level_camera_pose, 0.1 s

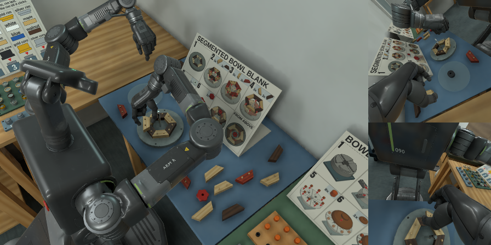R -147 819 641, 7 96 -28, -98 1 -20, 21, tips 15 21 124, 15 72 126, 6 43 74, -10 40 66, -22 39 60. L -176 767 957, 0 100 0, -59 0 81, 22, tips 15 -21 124, 15 -72 125, 6 -44 74, -10 -40 66, -21 -39 60. Base. Camera 931, -1 79 61, 100 1 0
R463705410507596472402501480021t500500500i500500500m500500500r500500500l500500500 L456692489500600500441500581022t500500500i500500500m500500500r500500500l500500500 B500500500

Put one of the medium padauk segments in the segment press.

R470705402509596473404501471021 L456692489499600500441500581021r500500499
